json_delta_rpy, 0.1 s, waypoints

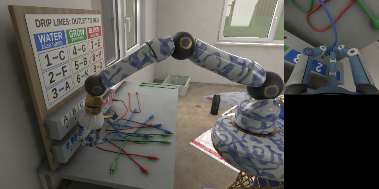R 708 -81 64, 19 -8 -98, 24 97 -3, 7, tips 0 -16 147, 9 7 144, -3 7 142. Base. Camera 608 530 529, -16 -90 -40, -98 18 0

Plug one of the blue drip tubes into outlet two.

{"arm": {"position": {"x": 7.6, "y": -3.3, "z": -0.3}, "rotation": {"roll": 0.5, "pitch": -0.1, "yaw": -1.5}, "grip": 0.00, "thumb": {"thumb_x": 0.0, "thumb_y": 17.3, "thumb_z": -9.3}, "index": {"index_x": -15.2, "index_y": -9.9, "index_z": -11.1}, "middle": {"middle_x": 10.0, "middle_y": -11.0, "middle_z": -8.0}}, "base": {"forward": 0.0, "left": 0.7, "turn_left": 0.0}}
